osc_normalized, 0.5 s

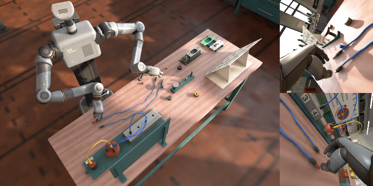R 494 -86 929, 9 -47 -88, 99 -8 14, 32, tips 17 23 124, 26 71 125, 6 71 125, -13 40 66. L 375 488 929, -28 38 -88, -61 -78 -14, 32, tips 17 -22 124, 26 -71 125, 6 -71 125, -13 -41 66. Base. Camera 1266 -106 2282, -50 24 -83, 47 88 -3

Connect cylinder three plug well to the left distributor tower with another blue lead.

[0.001, -0.001, -0.019, -0.007, 0.001, 0.006, 0.33, 0.000, 0.000, 0.000, 0.000, 0.000, 0.000, 0.000, 0.000, 0.000, 0.000, 0.000, 0.000, 0.002, 0.000, -0.022, 0.004, 0.005, 0.003, 0.32, 0.000, 0.000, 0.000, 0.000, 0.000, 0.000, 0.000, 0.000, 0.000, 0.000, 0.000, 0.000, 0.000, 0.000, 0.000]
